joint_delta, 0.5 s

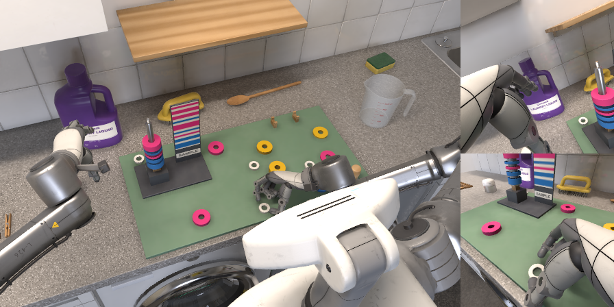R joints 45 77 -87 130 9 -20 106, 472 -158 31, -16 55 -82, 96 29 0, 22, tips 15 24 122, 17 78 124, 7 47 80, -11 43 71. L joints 51 77 -53 129 34 -52 82, 652 236 246, 32 -28 -91, -94 5 -34, 104, tips 9 10 133, 25 -112 135, 6 -113 135, -11 -113 131. Torso joints 791. Camera -78 221 1054, 57 -28 -77, -41 -91 3

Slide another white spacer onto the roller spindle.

R484491507488490503499487t502509500i501490500m500500500r500501500 Lm500500500
